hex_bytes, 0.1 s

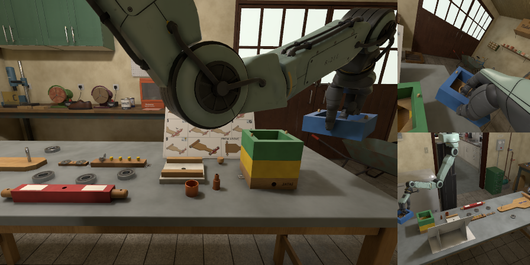R 390 105 515, 2 98 20, 76 -15 64, 15, tips 18 41 150, 29 75 149, 4 74 148, -13 48 79. Camera 325, 0 26 96, 100 -1 0

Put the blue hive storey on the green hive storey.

8667C579E83581673CFFA800800800800800800800800800800800800
